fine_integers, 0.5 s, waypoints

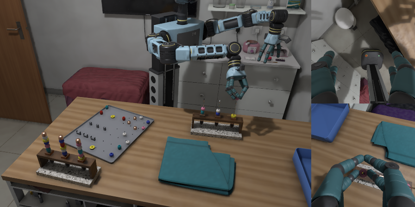R 658 -204 1075, 55 -36 -75, -55 -84 0, 0, tips 19 -5 130, 19 8 130, -19 15 131, -19 -16 131. L 562 185 1139, 0 0 -100, 0 -100 0, 112, tips 19 66 131, 19 -66 131, -19 -66 131, -19 66 131. Base. Camera 1225 -1138 1657, -67 53 -52, 62 78 0
65796,-20419,107469,26494,-7919,9954,0,1857,-456,13040,1857,845,13048,-1857,1515,13112,-1857,-1550,13088,56180,18540,113938,-31409,-19,29,11170,1856,6611,13104,1857,-6609,13103,-1857,-6609,13104,-1857,6615,13101,0,0,0

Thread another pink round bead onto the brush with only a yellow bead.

65710,-20531,104184,26491,-7917,9949,0,1857,-220,12931,1857,531,12844,-1857,944,12942,-1857,-1039,12913,56178,18537,113943,-31408,-20,11,11170,1856,6611,13104,1857,-6609,13103,-1857,-6609,13104,-1857,6615,13101,14,0,3
